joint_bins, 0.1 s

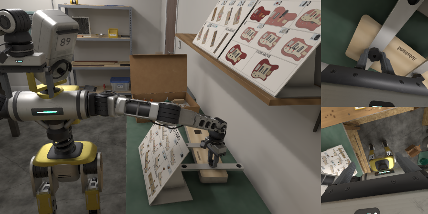R joints 157 6 -104 76 -25 102 -111, 278 22 512, 0 0 -100, 0 -100 0, 110. L joints 101 53 111 67 70 66 -9, 123 722 73, 0 0 -100, -97 -26 0, 33. Torso joints 475. Base. Camera 975 318 783, -90 14 -42, 14 99 4

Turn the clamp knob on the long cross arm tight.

128 128 128 128 128 128 128 255 132 129 129 128 123 125 88 0 128 128 128 128
